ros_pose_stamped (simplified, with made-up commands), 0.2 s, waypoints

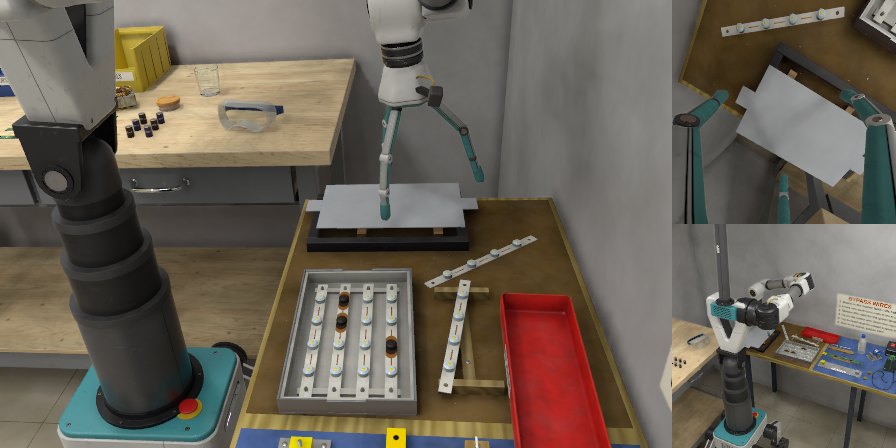R 501 109 763, 10 0 -100, -100 0 -10, 175, tips 0 -98 198, 86 49 198, -86 49 198. Camera 483 -774 1234, -12 84 -52, 99 9 -7
pose: {position: {x: 0.5008, y: 0.1087, z: 0.7633}, orientation: {x: -0.706, y: 0.706, z: -0.033, w: 0.036}}
gripper: {position: 0.1749}
thumb: {thumb_x: 0.0000, thumb_y: -0.0984, thumb_z: 0.1981}
index: {index_x: 0.0858, index_y: 0.0495, index_z: 0.1979}
middle: {middle_x: -0.0858, middle_y: 0.0492, middle_z: 0.1979}

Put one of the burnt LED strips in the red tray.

pose: {position: {x: 0.4940, y: 0.0593, z: 0.7830}, orientation: {x: -0.706, y: 0.706, z: -0.030, w: 0.031}}
gripper: {position: 0.1641}
thumb: {thumb_x: 0.0000, thumb_y: -0.0875, thumb_z: 0.1996}
index: {index_x: 0.0762, index_y: 0.0438, index_z: 0.1996}
middle: {middle_x: -0.0759, middle_y: 0.0440, middle_z: 0.1995}
